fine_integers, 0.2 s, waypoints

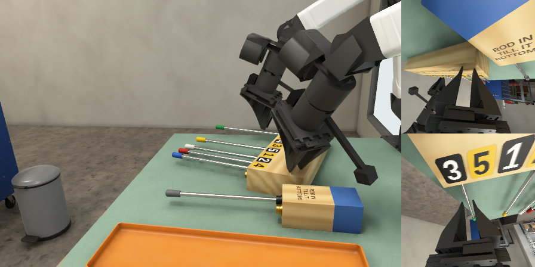R 411 -375 49, 36 -17 -92, 41 91 0, 20. L 381 -76 63, 28 -55 -79, 89 46 0, 22. Camera 494 493 331, 11 -94 -33, -99 -9 -5
41085,-37459,4895,5776,26752,-1222,1995,38148,-7608,6340,13150,21711,-4537,2214

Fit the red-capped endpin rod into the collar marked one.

42695,-36473,7049,5768,26683,-1214,1997,38196,-7695,6349,13106,21638,-4455,2224
